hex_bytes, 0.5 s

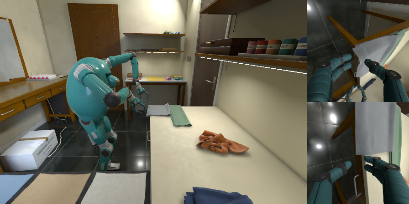R -86 500 1083, 57 81 15, 82 -57 -3, 30, tips 0 -24 145, 12 23 146, -12 23 146. L -72 505 1369, 48 73 -49, 82 -57 -4, 30, tips 0 25 146, 12 -23 147, -12 -23 146. Base. Camera 1347, 0 36 93, 100 -1 0

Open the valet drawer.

7BB7AD75A800800800C3E8008008008008008008008008008167A3753800800800C1C800800800800800800800800800800800800
